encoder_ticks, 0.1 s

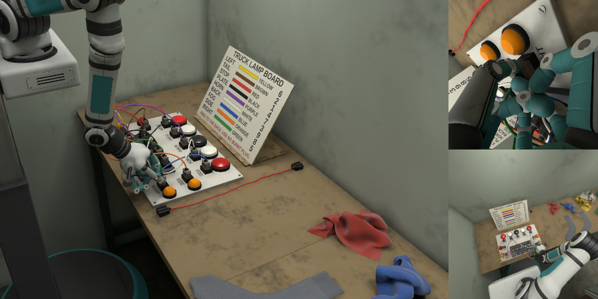R joints 65 63 135 137 50 59, 316 -246 55, 61 -9 -79, -1 99 -13, 16, tips 0 -19 150, 25 -10 108, -6 -6 132, -10 19 145, 20 6 93. Torso joints 877. Base. Camera -77 -1348 894, 42 73 -54, 87 -49 1
2789,2764,3582,3612,2613,2717,16,0,-19,150,25,-10,108,-6,-6,132,-10,19,145,20,6,93,877,0,0,2048

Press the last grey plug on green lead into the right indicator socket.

2763,2789,3585,3690,2651,2654,2,0,3,139,25,-10,108,-3,-5,134,0,-2,132,19,7,94,876,0,0,2048
